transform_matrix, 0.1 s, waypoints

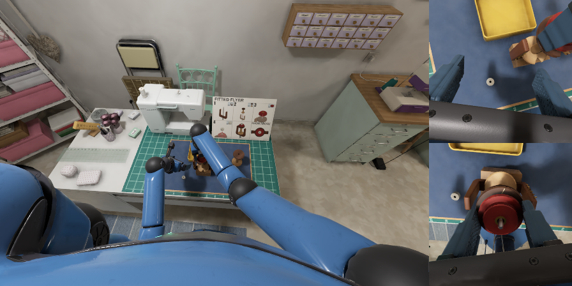R 520 132 203, 0 0 -100, 33 -95 0, 58. L 472 238 209, 53 -18 -83, -32 -95 0, 94. Base. Camera 101 9 977, 56 7 -83, 13 -99 0
right matrix: 0.945 0.326 -0.002 0.520 0.326 -0.945 -0.001 0.132 -0.002 0.000 -1.000 0.203; gripper: 0.058
left matrix: 0.785 -0.323 0.529 0.472 -0.266 -0.946 -0.183 0.238 0.560 0.003 -0.828 0.209; gripper: 0.094
base: 0.000 0.000 0.000

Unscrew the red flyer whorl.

right matrix: 0.910 0.414 -0.001 0.520 0.414 -0.910 0.000 0.132 -0.001 0.000 -1.000 0.208; gripper: 0.047
left matrix: 0.786 -0.323 0.527 0.471 -0.266 -0.947 -0.182 0.238 0.558 0.003 -0.830 0.209
